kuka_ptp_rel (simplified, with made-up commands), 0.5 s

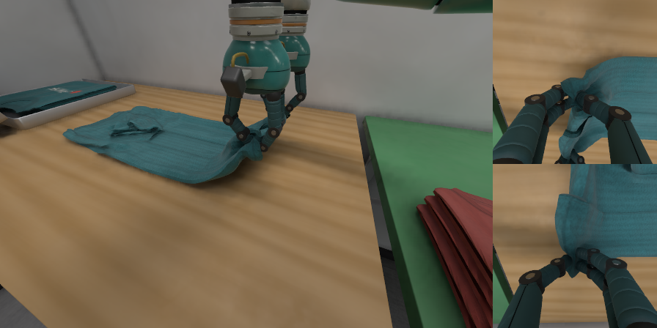R joints 66 49 -47 77 72 -97 -10, 540 -265 100, 0 -1 -100, 70 71 -1, 2, tips 0 -12 146, 12 8 147, -12 7 147. L joints 89 7 -70 69 -103 88 124, 424 -143 102, 4 -4 -100, 71 71 0, 0, tips 0 9 144, 12 -5 146, -12 -5 147. Torso joints 487. Base. Head -22 38. Camera 188 -32 257, 73 -30 -61, -38 -93 0

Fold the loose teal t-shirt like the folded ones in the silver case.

R: PTP_REL {A1 6.37, A2 -3.15, A3 0.14, A4 -5.46, A5 0.49, A6 -3.98, A7 -0.14}
R: GRIP(0.0)
L: PTP_REL {A1 2.97, A2 3.80, A3 2.81, A4 0.79, A5 3.06, A6 3.25, A7 -2.36}
